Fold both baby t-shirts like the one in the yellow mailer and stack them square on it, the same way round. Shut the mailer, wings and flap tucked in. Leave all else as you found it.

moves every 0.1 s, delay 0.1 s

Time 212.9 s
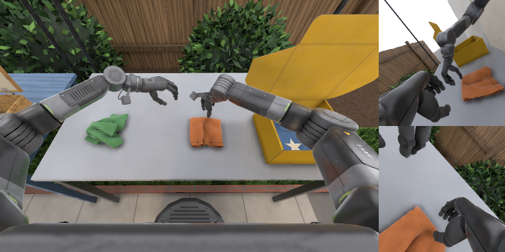C555 R521639369504599486476515596037t515521625i521573625m504573625r487573622l472575610e589581304 L479616365541591508414542470037t515479624i521427625m504427625r487427621l472425609e393575294 E500554

R509490492502486502500 L511508485497495509500
R511489489503485502500 L511508485497495509500
R513490486503485502500 L511507485497494508500
R515492484502485502500e524491487 L511507485498494507500
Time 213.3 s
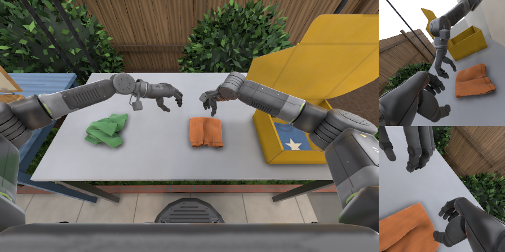C555 R525634367503600491456510589037t515521625i521573625m504573625r487573622l472575610e597579301 L484620359527596507412528461037t515479624i521427625m504427625r487427621l472425609e392567297 E500554

R516492482502485502500 L511507486497495508500
R516493482502487502500 L510507487497495507500
R517495480502487501500 L509507487497495507500
R517495480502488501500 L508507487497495507500
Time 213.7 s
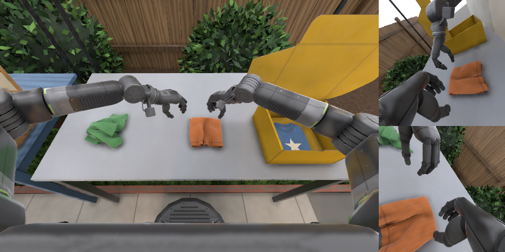C555 R531631360502600495438505578037t515521625i521573625m504573625r487573622l472575610e607576295 L488624353516599505413517453037t515479624i521427625m504427625r487427621l472425609e394562300 E500554

R517495480502488501500 L508506489498495506500e510496508
R516496481501489502500 L508506489498496506500e509497507
R516497481501490501500 L507505490498496506500e510499507
R516498481501491501500 L506505490498496505500e509501506
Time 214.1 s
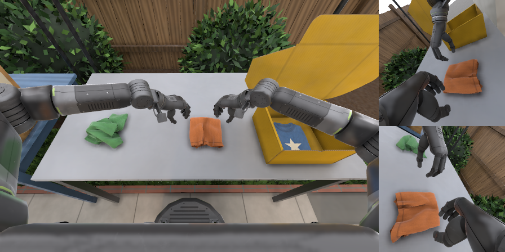C555 R538630352501600498425502566037t515521625i521573625m504573625r487573622l472575610e615574287 L490627349507600502416507447037t515479624i521427625m504427625r487427621l472425609e398560303 E500554

R515498482501491501500 L506504491499496504500
R509498489 L504502494499498503500
hold
hold
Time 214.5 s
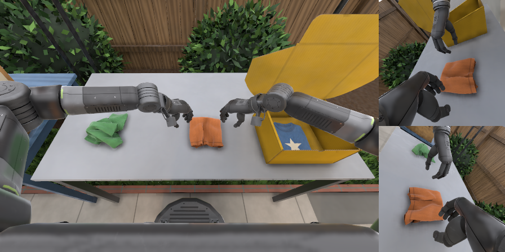C555 R544629346500600500418500557037t515521625i521573625m504573625r487573622l472575610e621572281 L493629345500600500418500443037t515479624i521427625m504427625r487427621l472425609e401561306 E500554

hold
hold
hold
R499499498 L498498499
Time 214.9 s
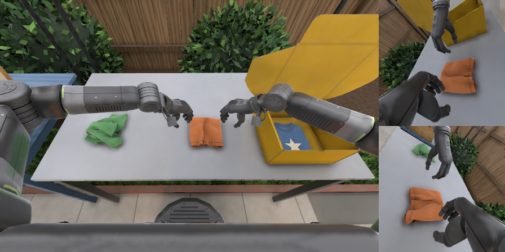C555 R544629346500600500418500557037t515521625i521573625m504573625r487573622l472575610e621572281 L493629345500600500418500443037t515479624i521427625m504427625r487427621l472425609e401560305 E500554

hold
R498499499 L498499499
hold
hold
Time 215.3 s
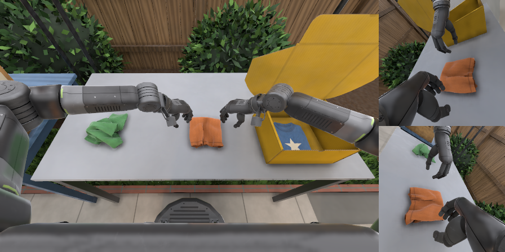C555 R544629346500600500418500557037t515521625i521573625m504573625r487573622l472575610e621572281 L492629345500600500418500443037t515479624i521427625m504427625r487427621l472425609e401560305 E500554

R498499503499502500500t500498500i500502501m500502500r500503500l500502500 L503499505499497500500t500503500i500498500m500498500r500497500l500497500
R497499507498505501500m500503500l500503500 L506500510499495499500
R496500510498507501500i500502500 L508501513498494499500t500502500m500498500
R495501511498509501500 L508502514497493499500
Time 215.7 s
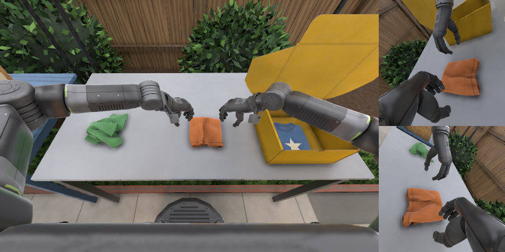C555 R543630348499600498421501561040t515520625i521575626m504575625r487575622l472577610e620572282 L494629348501600498421500439041t515481624i521426625m504426625r487425621l472422609e403561306 E500554

R493502511497509501500 L508502514497492499500
R493503512497510501500 L509504514497491499500
R493504513497511501500 L510505515497491499500
R493506513497511501500 L510506516497491499500
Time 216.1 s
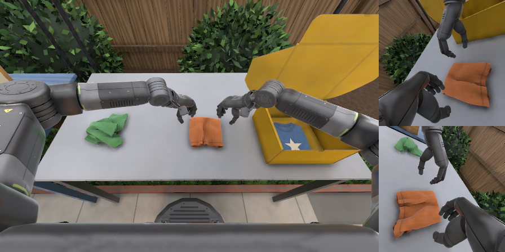C555 R540631353497600494430502572041t515519625i521575625m504575625r487576622l472578610e616574286 L498631354502600493429497430041t515481624i521425625m504425625r487424621l472422609e408563309 E500554

R492507513497511501500 L511507515497490499500
R492507512497511501500 L510507513497490499500
R492508511497511501500 L509508512497491498500
R493509510497510502500 L508509511497491498500
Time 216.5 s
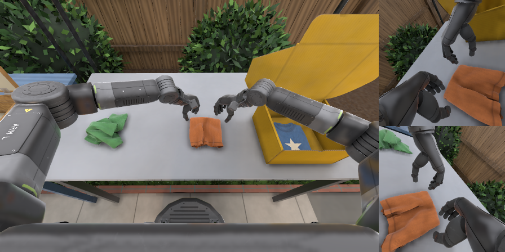C555 R537634358494599489443505582041t515519625i521575625m504575625r487576622l472578610e611577290 L503635361505599489439494421041t515481624i521425625m504425625r487424621l472422609e416566311 E500554

R493510509497509502500 L508510508498492498500e514506503
R493511508498508502500 L507510507498493498500e513505503
R493511507498507502500 L506510506498494498500
R495510506498507501500 L505510505498494499500
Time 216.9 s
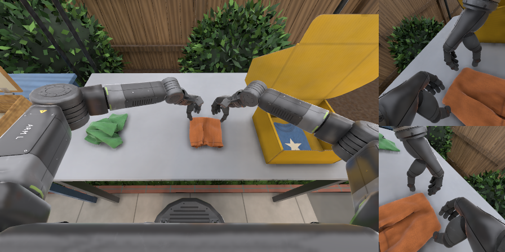C555 R534639362489598486453507588041t515519625i521575625m504575625r487576622l472578610e607580292 L506639364509598485448492415041t515481624i521425625m504425625r487424621l472422609e422568313 E500554

R496505503 L503505503499496499500
L501501500
R499499499
hold
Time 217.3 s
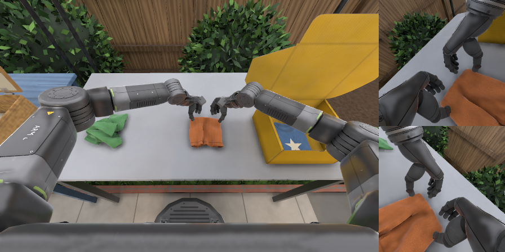C555 R533642364488598485458509590041t515519625i521575625m504575625r487576622l472578610e605582293 L508641365511598484452491413041t515481624i521425625m504425625r487424621l472422609e425571313 E500554

R499499499500500500500 L499500499
R499502500e499498502 L500502499
R499505500 L500505499
R499507500 L500507499
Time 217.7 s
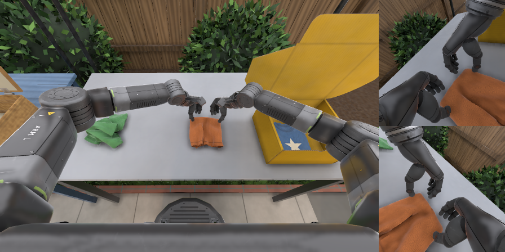C555 R533643364488598485458509590041t515519625i521575625m504575625r487576622l472578610e604581294 L508642365511598484452491413041t515481624i521425625m504425625r487424621l472422609e425571313 E500554

R499509499 L500509500
R499510499 L500510500
R499510499 L501510499
R499509500 L501509499
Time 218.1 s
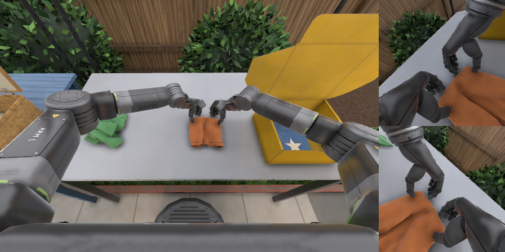C555 R533647364488598485458509590041t515519625i521575625m504575625r487576622l472578610e603583294 L508647366511598484452491413041t515481624i521425625m504425625r487424621l472422609e426573312 E500554

R499508500 L500509499
R499508500 L500508499
R499507499 L500507499
R499504499
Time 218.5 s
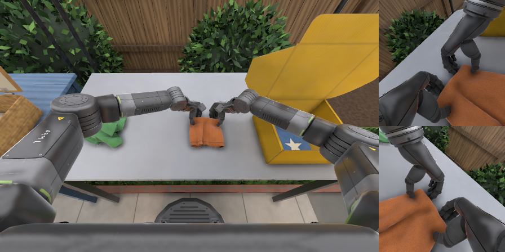C555 R533651364488598485458509590041t515519625i521575625m504575625r487576622l472578610e602585294 L509651366511598484452491413041t515481624i521425625m504425625r487424621l472422609e428576312 E500554

Rt500499499
hold
Rt501499499
Lt500500501
Rt501502500i500498500m500497500r500497500l500499500 Lt500498500i500502500m500503500r500502500l500504500
Rt500504501i500495500m500495500r500495500l500496500 Lt500495500i500504500m500505500r500504500l500506500
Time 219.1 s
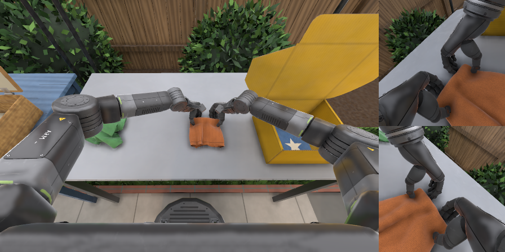C555 R533651364488598485458508590042t515518624i521575625m504575625r487576622l472578610e602585294 L509651366511598484452491413041t515481624i521425625m504425625r487424621l472422609e428576312 E500554

R500500497 L499500498t500495500r500505500
Rt500504500i500495500m500495500r500495500l500496500 L499500498501500500500i500504500m500505500r500504500l500506500
R500499497501500500500t500505500i500495500m500496500r500495500l500496500 L498500498t500496500i500504500m500505500r500504500l500505500
Rt500505500i500495500m500495500r500495500l500495500 L498500498t500495500i500504500m500505500r500504500l500505500
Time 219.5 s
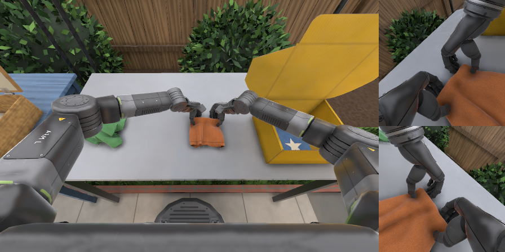C555 R533651364488598485458509590033t515522624i521570625m504569625r487570622l472573610e602585294 L509651366511598485452492413032t515478625i521430625m504431625r487429621l472430609e428576312 E500554

R500500498i500495500m500495500r500495500l500495500 L498500498501500499500t500495500i500504500m500505500r500504500l500505500
R500500498t500505500i500495500m500495500r500495500l500495500 Lt500495500i500504500m500505500r500504500l500505500
R501500498501500501500t500505500i500495500m500495500r500495500l500494500 L498500498t500494500i500504500m500505500r500504500l500505500
R501500498t500506500i500495500m500495500r500495500l500494500 Lt500494500i500504500m500505500r500504500l500505500
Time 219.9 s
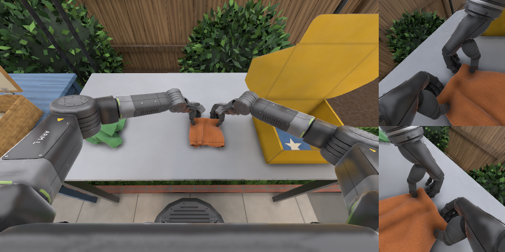C555 R533651363488598486458508590023t515526625i521564626m504563625r487563622l472567610e603585293 L508651365512598485452493413023t515474625i521434625m504437625r488434621l472436609e427577312 E500554

R500500498t500506500i500494500m500495500r500495500l500494500 L499501498t500493499i500504500m500505500r500504500l500505500
R500500498t499506500i500494500m500495500r500495500l500494500 L499501498501499500500t500493499i500505500m500505500r500504500l501505500
R501501497501501500500t499507499i500493499m500495500r500495500l500494500 L498501498t500493499i500505500m500506500r500504500l501505500
R501501497t499508499i499493499m500495500r500495500l501494500 L498501498501500499500i500505500m500506500r500504500l500505500
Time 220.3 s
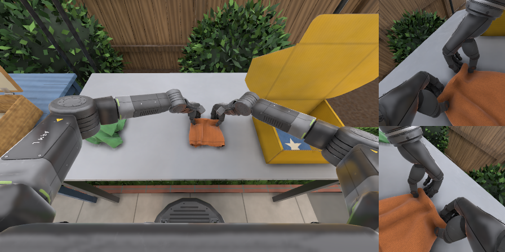C555 R533651363487598486457507590014t516529625i522560626m504558625r487558622l472561610e603585293 L508651365512598486452493412015t515470625i521438625m504442626r488439621l472441609e426577312 E500554

Rt500508499i499493499m500495500r500495500l501494500 L498501497t500498500i500506500m500506500r500504500l500505500
R501501498t500503499i499493499m500494499r500495500l500494500 Li500507500m500507499r500504500l500505500
R501501497t500502499i500492499m500494499r500495500l500494499 L498502498i500508499m500508498r500504500l500505500
R501502497501500500500i500497499m500493499r500495500 L498502498501500500500i500509499r500505500
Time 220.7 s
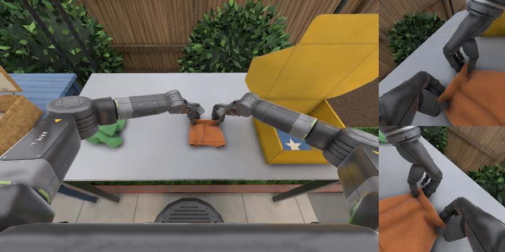C555 R533651362486598487458506591008t515531625i521556627m504553626r487551622l472552610e604586292 L508651364513598486452494412009t516469625i522443627m504447627r487444621l472448609e425577311 E500554

R501502497t500505499i500496498m500499499 L497502497i499509498r500505500
Rt501518495i499489496m501496498l500499500 L497502497t499498499i499508498m501504499r500505500
Rt502530489i498484493m501493496 Lt500483496i499509497m501505498r500505500
Rt504538484i498481491m501490495 Lt502471490i498515494m501508496
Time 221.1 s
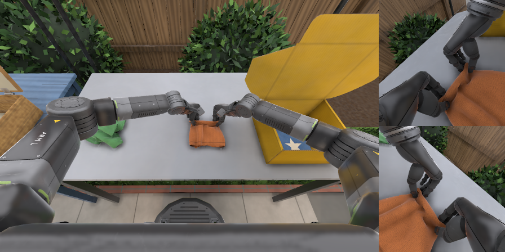C555 R533651362486598488458505591005t515532625i521551626m504552626r487547622l472549609e605586291 L508651364513598487452495412007t516471625i521447626m504450626r487450622l472451609e425577311 E500554

Lt503462484i498519491m501511494
Ri500481491m501490495 Lt503464484i498520491m501512494
Ri499478490m502489494 Li499521491
R501498498t504535483m502488494 L497498499
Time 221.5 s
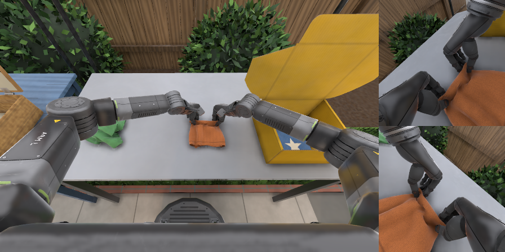C555 R533651362486598488458505591003t516535625i522554627m503552626r487547622l472549609e605586291 L508651364513598487452495412002t516466625i520447626m504450627r487453622l472451609e424577311 E500554

R501493498 L497493498
R501488498 L498489497t504464483m500513493e497492502
R501485498 L498485497
R501483497 L498483496
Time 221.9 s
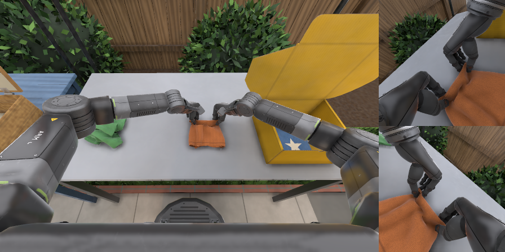C555 R533648361486598488458505591003t516535625i521554627m504552626r487547622l472549609e605585291 L508648363513598487452495412002t516467625i520448626m506450627r487453622l472451609e423576311 E500554

R501482496t503535484 L498482495
R501481496 L498482494
R501481495500499500500 L498482493
R501482494500498500500 L499483492
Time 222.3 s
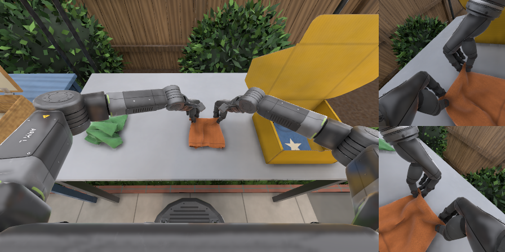C555 R534643360486598488458505591003t516536625i521554627m503552626r487547622l472549609e607582290 L508642361513598487452495412002t516467625i520448626m506450627r487453622l472451609e421572311 E500554

R500484493500498500500 L498485491
R500486493 L498486491
R501487492500499499500 L498488492
R501491494 L499491494
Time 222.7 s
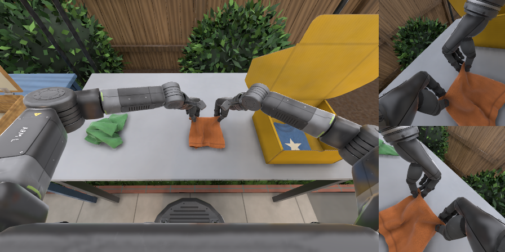C555 R533636357486598488456505590003t516536625i521555627m503552626r487547622l472549609e610580290 L508635357513598487452495412002t516467625i520448626m506450627r487453622l472451609e418570311 E500554

hold
hold
R501498500
hold
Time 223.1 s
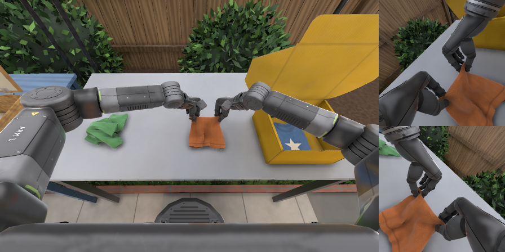C555 R534635356487598488455505589003t516536625i521555627m503552626r487547622l472549609e611579289 L508634356513598487452495412002t516467625i520448626m506450627r487453622l472451609e417569311 E500554

R501498500500500500500
hold
hold
R500492496501500500500 L498493496501500500500
R500486492501499500500e507491498 L498486492e494491500
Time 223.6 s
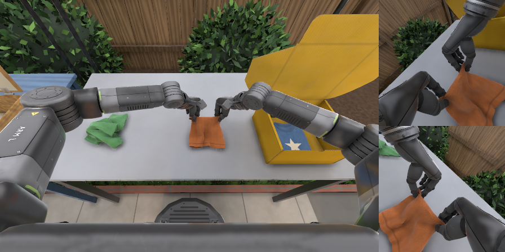C555 R534634356486598488455505589003t516536625i521555627m503552626r487547622l472549609e611579289 L508634356513598487452495412002t516467625i520448626m506450627r487453622l472451609e417569311 E500554

R501481490502499500500 L498482489502499500500e493489500
R501480490 L499481489
R501479490502499500500 L499481489502500500500
R501479491502499500500 L499479490
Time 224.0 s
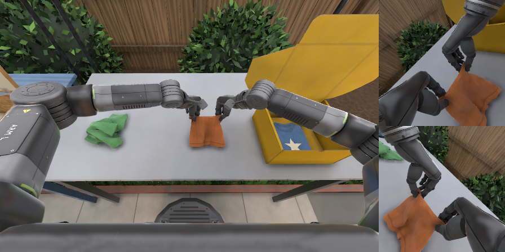C555 R533628353486598490454503589003t516536625i521555627m503552626r487547622l472549609e614576288 L507628353513599490453497412002t516467625i520448626m506450627r487453622l472451609e415566311 E500554

R501477492502499500500 L499478491502500499500
R502475492502499500500 L499477491
R502474492502500500500 L500475492502500499500
R502473493502500501500 L501473493502499499500
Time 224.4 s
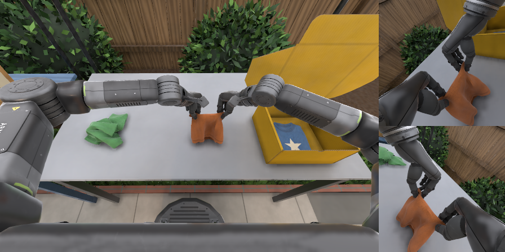C555 R534619350486599492453500588003t516536625i521555627m503552627r487547622l472549609e617573286 L508619349514599492453500412002t516466625i520448626m506450627r487453622l472451609e413562311 E500554

R503471494502500501500 L501472493502499499500e497485501
R504469493502501501500 L501470493502500499500e497483501
R504469494502501501500 L502470493502500499500e499484501
R504468495502500501500 L503469494502500499500
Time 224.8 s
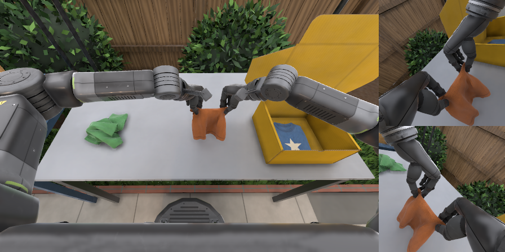C555 R535608347484599495453497588003t516536625i521555627m503552627r487547622l472549609e619569284 L508608347515599496454503411002t516466625i520448626m506450627r487453622l472451609e411557311 E500554

R505469496502500501500 L503470495502500499500
R506470496502501501500 L504471496502500499500
R507471497502501501500 L505472497502500499500
R508471498503500501500 L506472497502500499500
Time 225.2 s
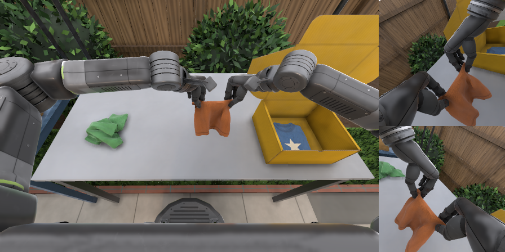C555 R537596346482598498454493588003t516536625i521555627m503552627r487547622l472549609e622564283 L510596345517599499454507411002t516466625i520448626m506450627r487453622l472451609e412551312 E500554

R508473498 L507474497502499499500t503464484
R509474498502501500500 L507475498e508485503
R509476498502501500500e506489494 L507477498501500499500e508485503
R509477497 L507478498502500499500
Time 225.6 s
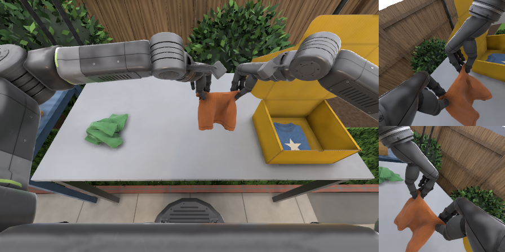C555 R540585345481598501454490588003t516536625i521555627m503552627r487547622l472549609e624560281 L513585345518598502455510411002t516466625i520448626m506450627r487453622l472451609e414545313 E500554

R508477498502500501500 L507478498502500499500
R508480498 L506481498502500499500
R508481498501500501500 L507482498i498521490
R508482498501500501500 L506483498501500499500
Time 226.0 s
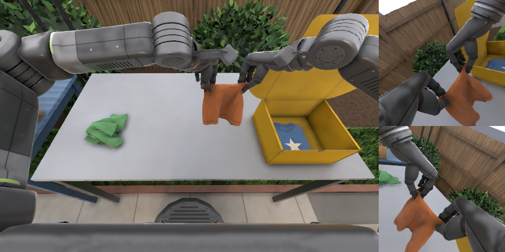C555 R543577345480598504455488588003t516536625i521555627m503553627r487547622l472549609e626556279 L517577344519598504455512412002t516466625i520448626m506449627r487453622l472451609e417541314 E500554

R505488498 L504489498
L501495499
hold
Li496521490
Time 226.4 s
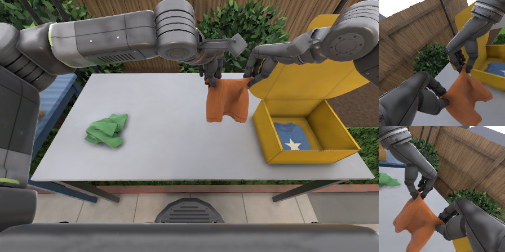C555 R545573344479598504455486588003t516536625i521555627m503553627r487547622l472549609e627555277 L519572344520598505455513412002t517466625i523448626m506449628r487453622l472451609e419539314 E500554

L498499499
hold
Li497522490
hold
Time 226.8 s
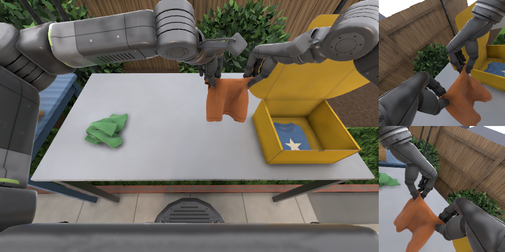C555 R545573344479598504455487588003t516536625i521555627m503553627r487547622l472549609e627555277 L519572344520598505455513412002t517465625i522447626m506449628r487453622l472451609e419539314 E500554

hold
hold
hold
hold
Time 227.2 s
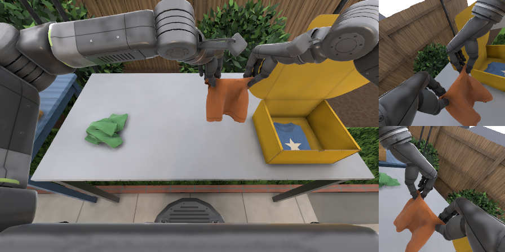C555 R545573344479598504455486588003t516536625i521555627m503553627r487547622l472549609e627555277 L519572344520598505455514412002t517465625i522447626m506449628r487453622l472451609e419539314 E500554

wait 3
B500495500
B500487500
R502499499 B500477500
B500469500
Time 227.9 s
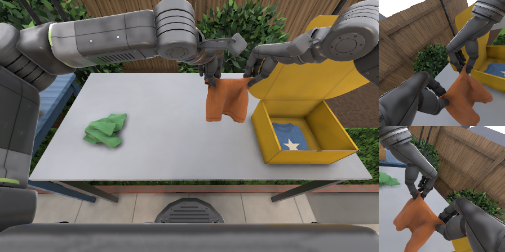C555 R546572344480598504455487588003t516536625i521555627m503553627r487547622l472549609e627555277 L519572344521598505455514412002t517465625i522447626m506449628r487453622l472451609e420539314 E500554

B500461500
B500455500
B500450500
B500445500
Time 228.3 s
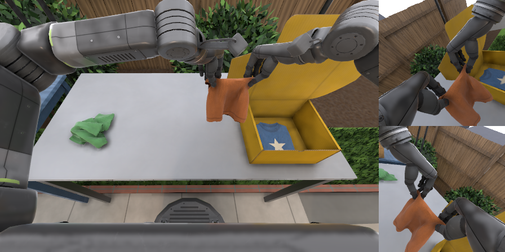C555 R546573344479598504455486588003t516536625i521555627m503553627r487547622l472549609e624555277 L519572344520598505455514412002t517465625i522447626m506449628r487453622l472451609e417539314 E500554

B500441499
B500440499
B500440500
B500441500
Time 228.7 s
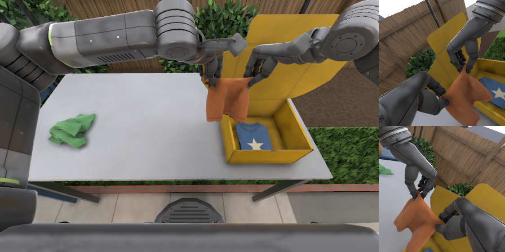C555 R546573344479598504455486588003t516536625i521555627m503553627r487547622l472549609e623555277 L519572344520598505455513412002t517465625i522447626m506449628r487453622l472451609e416539314 E500554

B500443500
B500447500
B500451500
B500458500
